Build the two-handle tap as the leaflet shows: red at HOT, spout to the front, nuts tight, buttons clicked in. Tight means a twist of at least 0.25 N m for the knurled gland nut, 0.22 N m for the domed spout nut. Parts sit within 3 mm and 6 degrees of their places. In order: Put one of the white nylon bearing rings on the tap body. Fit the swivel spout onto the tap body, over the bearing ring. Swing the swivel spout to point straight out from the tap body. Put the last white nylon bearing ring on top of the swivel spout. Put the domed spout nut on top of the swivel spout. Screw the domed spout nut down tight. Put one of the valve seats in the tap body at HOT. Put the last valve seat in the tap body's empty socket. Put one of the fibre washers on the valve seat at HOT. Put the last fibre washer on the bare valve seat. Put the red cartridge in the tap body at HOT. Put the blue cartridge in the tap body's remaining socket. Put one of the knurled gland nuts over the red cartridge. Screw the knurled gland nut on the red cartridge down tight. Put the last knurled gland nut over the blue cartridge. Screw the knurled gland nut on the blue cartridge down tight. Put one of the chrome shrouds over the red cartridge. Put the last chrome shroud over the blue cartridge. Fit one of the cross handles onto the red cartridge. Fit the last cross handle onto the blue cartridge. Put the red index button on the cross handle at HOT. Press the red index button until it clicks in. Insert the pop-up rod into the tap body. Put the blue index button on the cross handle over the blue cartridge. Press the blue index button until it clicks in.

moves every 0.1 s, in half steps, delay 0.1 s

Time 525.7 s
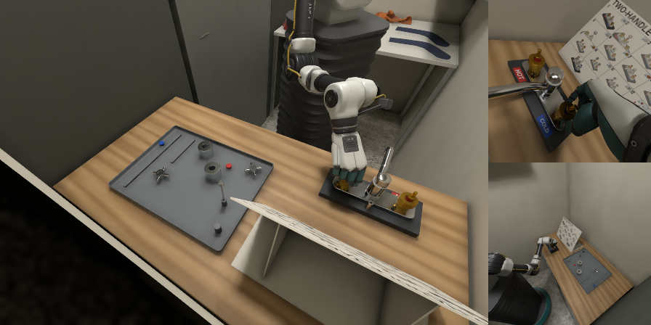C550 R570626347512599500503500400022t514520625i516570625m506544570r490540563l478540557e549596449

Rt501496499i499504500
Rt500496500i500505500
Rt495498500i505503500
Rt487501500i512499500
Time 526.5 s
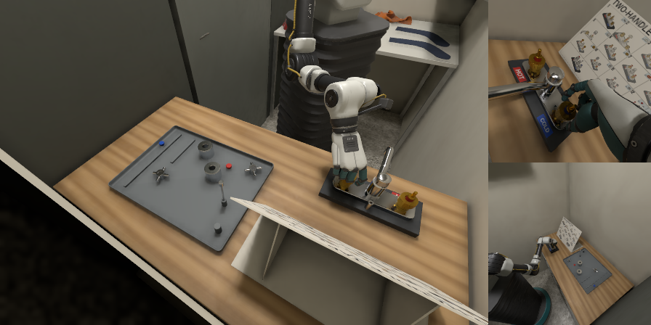C550 R570626347512599500503500400018t494523625i535567625m506544570r490540563l478540557e550596448

Rt509514500i493487498
Rt512509500
Ri493490497
Rt512508500i493490497
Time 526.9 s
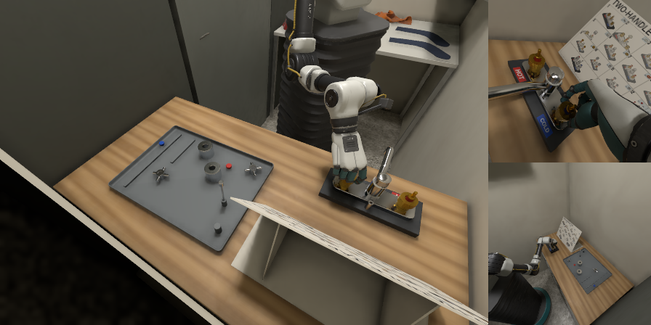C550 R570626347512599500503500400012t498527625i533564626m506544570r490540563l478540557e550596448

Rt512508499i492491496
Rt513509498i491491496
Rt514509498i491491496
Rt514511498i491490497
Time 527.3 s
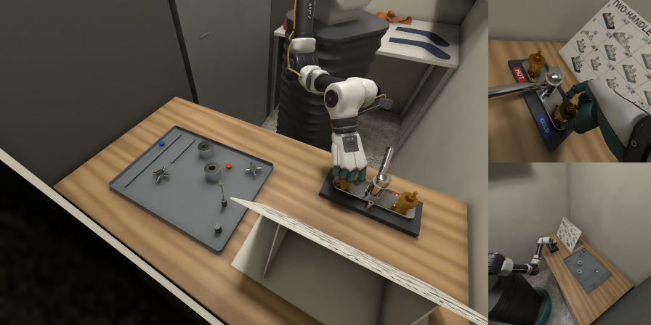C550 R570626347512599500503500400019t503522625i526568625m506544570r490540563l478540557e550596448

Rt513512497i492489497
Rt511513497i494488497
Rt505500500i496500500
Rt502498500i498503500
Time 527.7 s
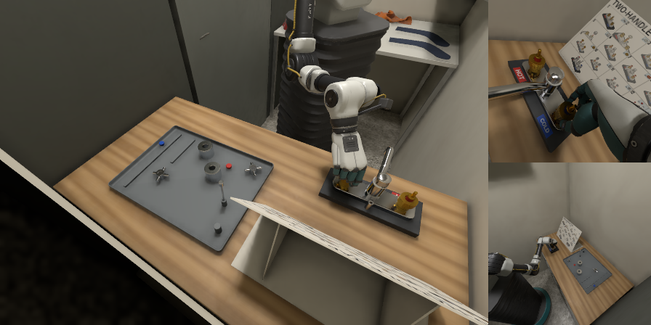C550 R570626347512599500503500400023t514519625i516570625m506544570r490540563l478540557e550596448

Rt501496500i499505500
Rt498497500i503503500
Rt490500500i509500500
Rt484504500i516496500
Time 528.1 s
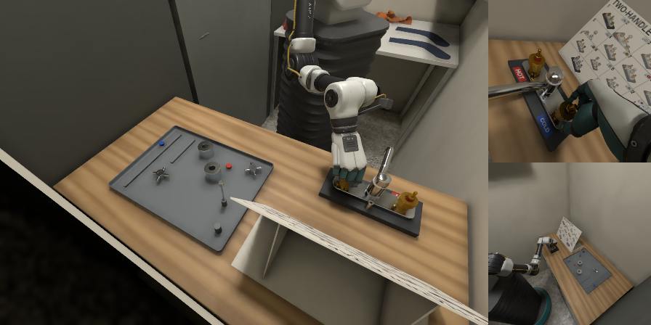C550 R570626347512599500503500400029t514515625i517575625m506544570r490540563l478540557e550596448

Rt482508500i517492500
Rt489509500i511492500
Rt499511500i501490499
Rt507514500i494487498
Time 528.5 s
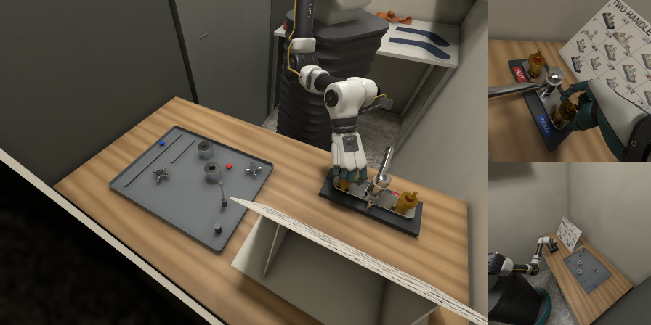C550 R570626347512599500503500400017t495523625i535567626m506544570r490540563l478540557e550596448

Rt510514499i492487497
Rt511508500i493490497
Ri493490497
Rt512507499i492491496
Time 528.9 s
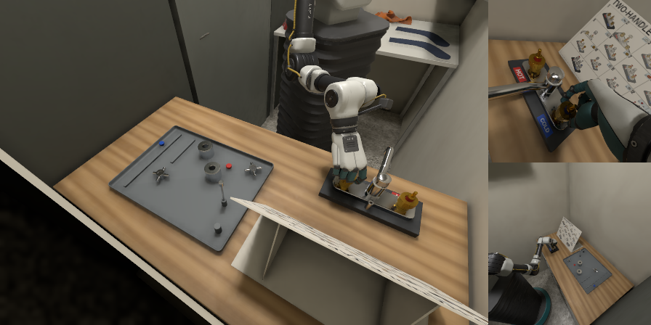C550 R570626347512599500503500400012t498527625i532564626m506544570r490540563l478540557e550596448

Rt513508499i491491497
Rt514509498i491491496
R501496504t514510498i491490497
Rt513512497i492489496
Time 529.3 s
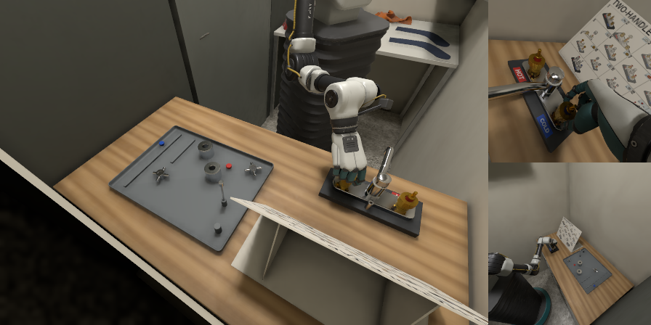C550 R570626347512599500503500400019t505522625i525568625m506544570r490540563l478540557e550596448

Rt512513497i494488497
Ri496488497
Rt503499499i497502500
Rt501496499i499505500
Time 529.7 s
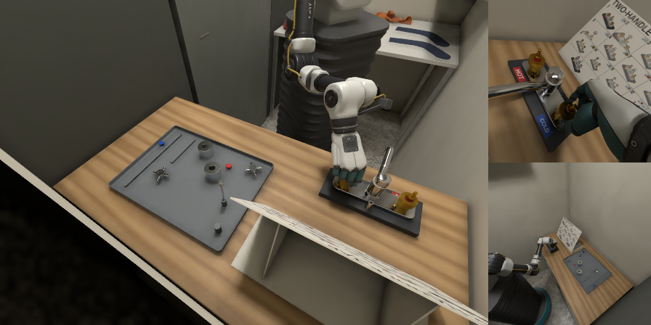C550 R570626347512599500503500400023t515519625i515571625m506544570r490540563l478540557e550596449

Rt499496500i501505500
Rt493498500i507502500
Rt486502500i514497500
Rt482507500i517493500
